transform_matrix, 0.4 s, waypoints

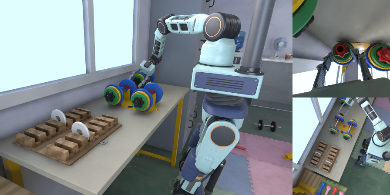R 511 -254 86, 24 79 -56, -94 5 -34, 68. Base. Camera 25 828 377, 33 -89 -31, -93 -36 5
matrix: 0.243 -0.939 0.244 0.511 -0.606 0.049 0.794 -0.254 -0.757 -0.340 -0.557 0.086; gripper: 0.068
base: 0.000 0.000 0.000

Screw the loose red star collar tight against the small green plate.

matrix: 0.356 -0.892 0.278 0.508 -0.481 0.080 0.873 -0.250 -0.801 -0.444 -0.400 0.117; gripper: 0.056
